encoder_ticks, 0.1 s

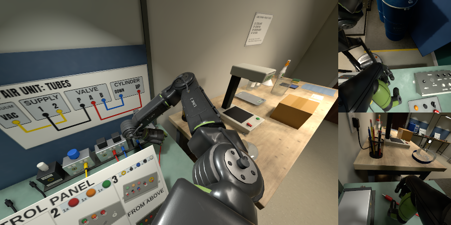R joints 106 52 -134 111 -97 101 27, 368 -402 65, 22 -32 -92, -79 -61 2, 12, tips 18 28 106, 17 66 108, 6 43 74, -10 41 66, -21 40 59. L joints 149 41 -128 109 119 -105 -123, 398 299 353, 56 39 -73, 82 -14 56, 12, tips 18 -28 106, 17 -66 108, 7 -44 74, -10 -40 66, -21 -39 60. Torso joints 442. Base. Head -56 36. Camera 70 -74 576, 45 -67 -59, -83 -56 0
3256,2636,527,3316,941,3199,2357,12,18,28,106,17,66,108,6,43,74,-10,41,66,-21,40,59,3749,2512,592,3284,3398,859,652,12,18,-28,106,17,-66,108,7,-44,74,-10,-40,66,-21,-39,60,442,0,0,2048,1408,2461

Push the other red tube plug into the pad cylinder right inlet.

3197,2663,538,3293,909,3171,2378,12,18,28,106,17,66,108,6,43,74,-10,41,66,-21,40,59,3748,2511,591,3284,3397,860,652,12,18,-28,106,17,-67,107,7,-44,73,-10,-41,65,-21,-39,60,442,0,0,2048,1409,2461
